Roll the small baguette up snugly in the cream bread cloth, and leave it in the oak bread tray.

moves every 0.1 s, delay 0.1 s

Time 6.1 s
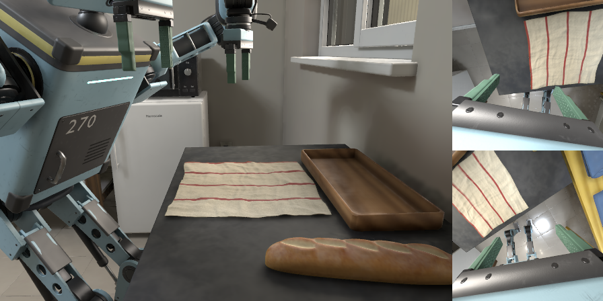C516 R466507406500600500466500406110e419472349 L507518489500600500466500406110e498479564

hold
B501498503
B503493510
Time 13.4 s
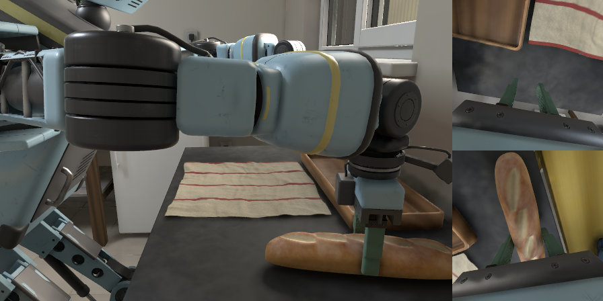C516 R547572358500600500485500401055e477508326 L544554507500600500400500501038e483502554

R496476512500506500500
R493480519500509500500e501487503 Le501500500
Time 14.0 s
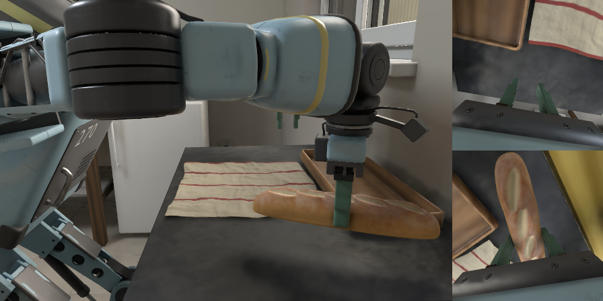C516 R542562372500600500462500408055e478502328 L544554507500600500400500501038e483502554

R487502538500519500500
R486501538500519501500
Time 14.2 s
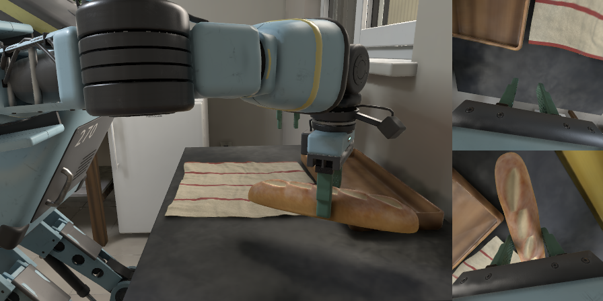C516 R539563381500600500449500414055e480501330 L544554507500600500400500501038e483502554

R487501539501518500500e510494514
R487502539501518500500
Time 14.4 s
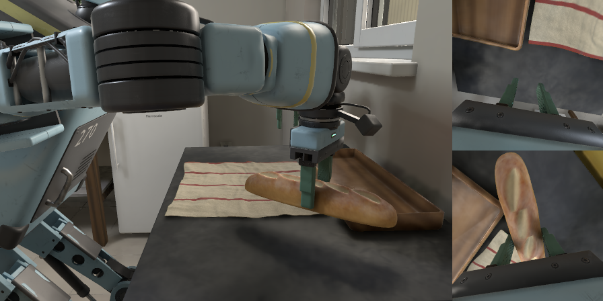C516 R536563389500600500438500422055e482501333 L544554507500600500400500501038e483502554

R486502538500519501500
R487502538500519500500
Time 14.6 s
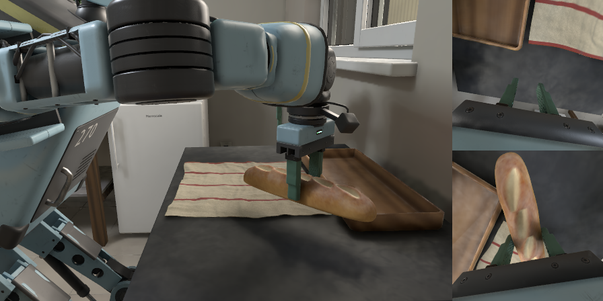C516 R533563398500600500427500431055e484500337 L544554507500600500400500501038e483502554

R487501538500518500500
R486501538500518500500
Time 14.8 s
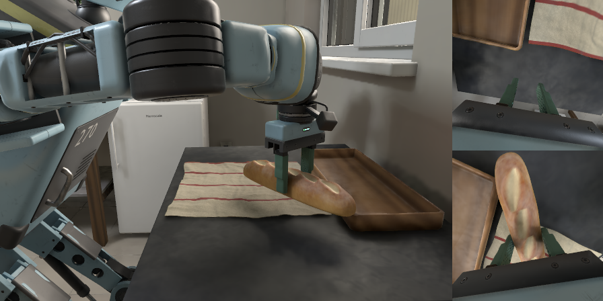C516 R530564406500600500418500442055e487499341 L544554507500600500400500501038e483502554

R487501538500518500500
R487502538500518500500
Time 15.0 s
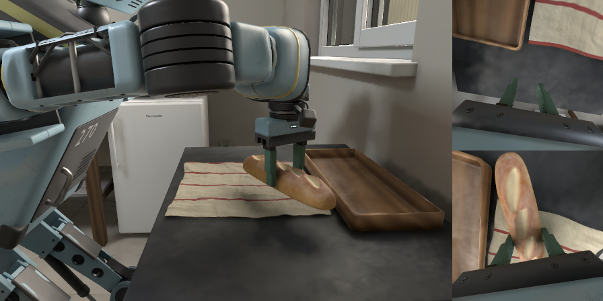C516 R527564415500600500411500454055e489499346 L544554507500600500400500501038e483502554

R487502538501519501500
R487502538501519500500e509496528
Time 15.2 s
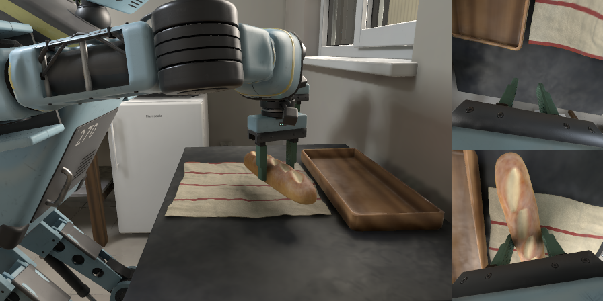C516 R524564423500600500406500467055e492499352 L544554507500600500400500501038e483502554

R487503536500518500500
R488505534500516500500
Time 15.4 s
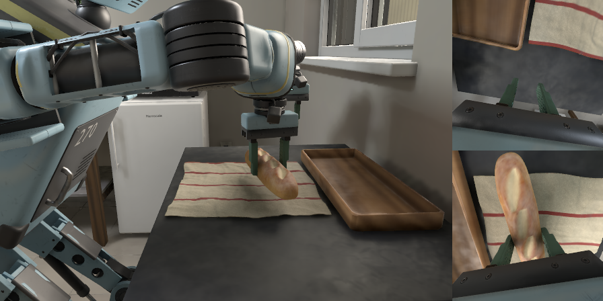C516 R521565432500600500402500481055e494498358 L544554507500600500400500501038e483501554

R491511527500513500500
R494515520500510500500
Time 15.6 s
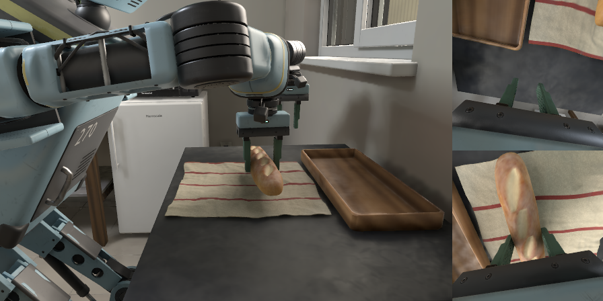C516 R518566439500600500400500492055e495498365 L544555507500600500400500501038e483501554

R496518512500506500500
R498517505
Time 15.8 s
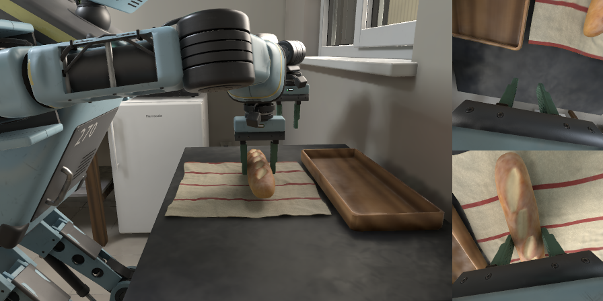C516 R517570443500600500400500499055e496500369 L544555507500600500400500501038e483501554

R499512501
R500507500500500500518
